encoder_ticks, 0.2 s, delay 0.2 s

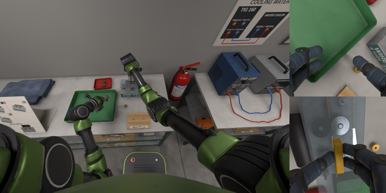R joints -30 46 60 -15 -78 -153, 671 103 1006, -13 -1 -99, -99 -5 13, 6, tips 0 -11 145, 12 12 146, -12 12 147. L joints 23 -15 137 41 -76 117, 463 291 1010, 45 8 -89, 70 -65 30, 45, tips 0 32 145, 12 -31 147, -12 -30 146. Torso joints 668. Base. Head 0 57. Camera 104 2 1661, 54 0 -84, 0 -100 0
1702,2573,2735,1879,1165,303,6,0,-11,145,12,12,146,-12,12,147,2307,1877,3611,2513,1185,3376,45,0,32,145,12,-31,147,-12,-30,146,668,0,0,2048,2048,2697

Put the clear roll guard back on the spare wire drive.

1700,2576,2699,1878,1204,314,0,0,14,131,12,-7,137,-12,-10,137,2308,1877,3611,2514,1184,3375,45,0,32,145,12,-30,147,-12,-30,146,668,0,0,2048,2047,2696
